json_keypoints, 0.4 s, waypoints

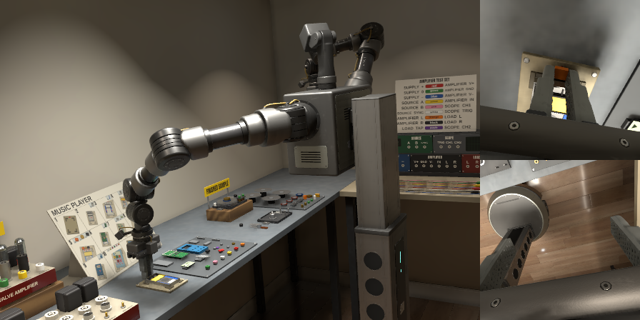R 305 -465 436, 0 0 -100, 0 -100 0, 110. L 491 526 22, 0 0 -100, 4 -100 0, 15. Base. Camera -643 1602 623, 55 -82 -16, -83 -55 -9
{"right": {"points": [305.2, -465.0, 556.0, 305.2, -400.0, 436.0, 305.2, -530.0, 436.0]}, "left": {"points": [490.6, 525.9, 141.7, 491.8, 508.5, 21.8, 490.5, 543.0, 21.7]}, "base": [0.0, 0.0, 0.000]}

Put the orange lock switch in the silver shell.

{"right": {"points": [305.2, -465.1, 555.9, 305.3, -400.1, 435.9, 305.2, -530.1, 435.9]}, "left": {"points": [489.5, 525.8, 141.5, 490.5, 509.2, 21.6, 489.3, 542.0, 21.5]}, "base": [0.1, 0.0, 0.000]}
